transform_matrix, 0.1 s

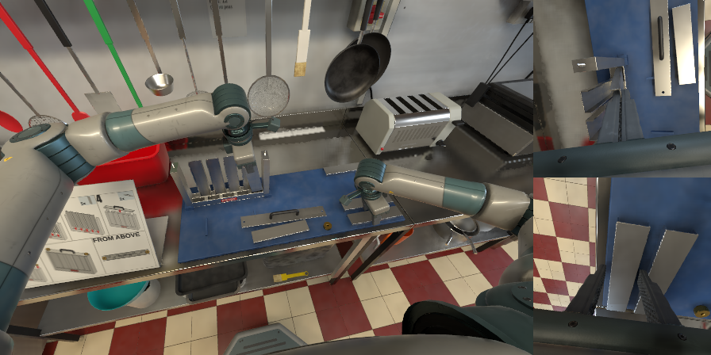R 453 -470 41, -1 -38 -92, 100 -1 0, 52. L 589 -59 230, 24 -13 -96, -97 -1 -24, 1. Base. Head -12 49. Camera 133 -18 709, 64 -13 -75, -20 -98 0
right matrix: 0.004 1.000 -0.005 0.453 0.923 -0.006 -0.385 -0.470 -0.385 -0.004 -0.923 0.041; gripper: 0.052
left matrix: -0.020 -0.971 0.240 0.589 -0.992 -0.011 -0.129 -0.059 0.128 -0.240 -0.962 0.230; gripper: 0.001
base: 0.000 0.000 0.000
head: -0.202 0.851

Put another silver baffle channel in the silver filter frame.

right matrix: 0.003 1.000 -0.002 0.453 0.923 -0.004 -0.385 -0.475 -0.385 -0.001 -0.923 0.030
left matrix: -0.021 -0.970 0.243 0.585 -0.991 -0.011 -0.131 -0.056 0.130 -0.244 -0.961 0.225; gripper: 0.000
head: -0.199 0.851
